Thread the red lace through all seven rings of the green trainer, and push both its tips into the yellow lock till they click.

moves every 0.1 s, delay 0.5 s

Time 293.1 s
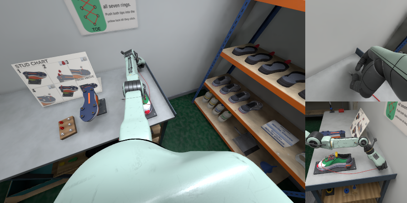C554 R465655456475594522567501574003t523541628i524572631m508552589r487548580e478600334

R502514501501498501500
R502515501501498501500
R502512501
R501508499
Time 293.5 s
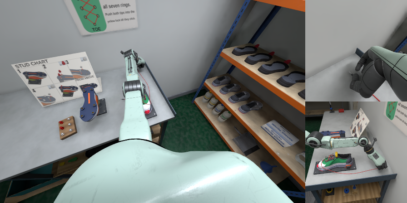C554 R465655456475594522567501574003t523541628i524572631m508552589r487548580e478600334

R500502500
hold
R500500500
R500501499500499500500
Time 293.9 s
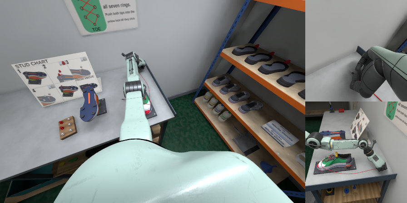C554 R466660457474594522566501575003t523541628i524572631m508552589r487548580e479601334

R500502500
R501503501
R501503501
R501504500
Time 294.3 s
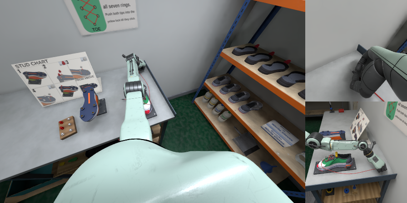C554 R466661457474594522566500575003t523541628i524572631m508552589r487548580e479601334

R500502500501500500500
R500502499
Rt499500501
hold
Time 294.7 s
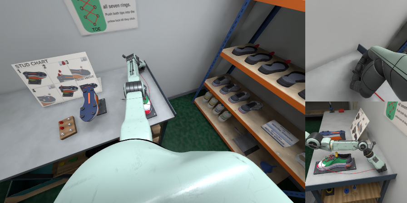C554 R466662457473594522565500576003t523541628i524572631m508552589r487548580e479601334

Rt499501501i500498500
Rt499504500i500495500
hold
Rt499504500i500495500
